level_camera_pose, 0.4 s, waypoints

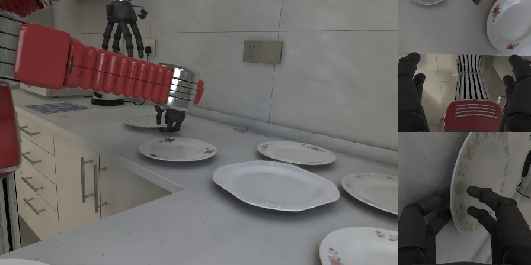R -121 272 1188, -43 67 61, -38 -75 54, 16, tips 18 -21 147, 18 11 147, -18 11 147, -18 -18 146. L -239 9 1003, 0 100 0, 71 0 -70, 126, tips 18 74 147, 18 -74 147, -18 -74 147, -18 74 147. Camera 1120, 1 24 97, 100 -5 0
R470568547457567561462425554016t500500500i500500500m500500500r500500500 L440502501500600500571500430126t500500500i500500500m500500500r500500500

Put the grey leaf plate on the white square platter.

R470564546448544573475410536003t500506498i500488496m500488496r500507498
